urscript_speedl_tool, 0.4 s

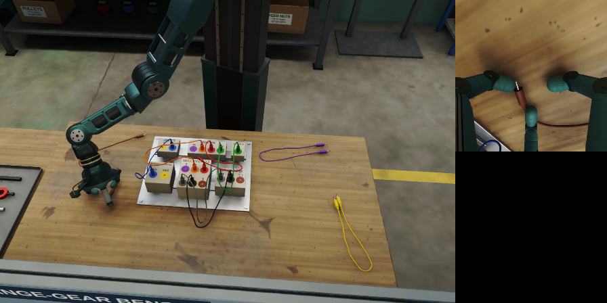R -406 1026 657, 0 100 0, -48 0 88, 48, tips 0 -32 136, 28 16 136, -28 16 137. Base. Camera 1866, 0 77 63, 100 0 0

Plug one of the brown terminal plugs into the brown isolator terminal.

speedl(in_tool([0.001, 0.000, -0.089, 0.00, 0.00, 0.00]), a=5)
rq_move(172)
set_thumb([0.000, 0.000, 0.000])
set_index([0.000, 0.000, 0.000])
set_middle([0.000, 0.000, 0.000])
set_base([0.000, 0.000, 0.000])
